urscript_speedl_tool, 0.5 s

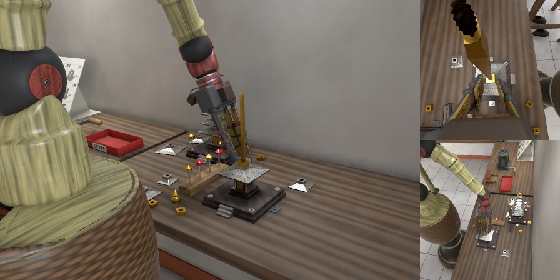R 50 377 913, 33 91 -23, -62 2 -79, 32. Base. Camera 514, -2 35 94, 100 5 0

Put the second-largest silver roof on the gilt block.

speedl(in_tool([-0.178, -0.034, -0.103, 0.03, 0.01, -0.09]), a=5)
rq_move(187)
set_base([0.000, 0.000, 0.000])
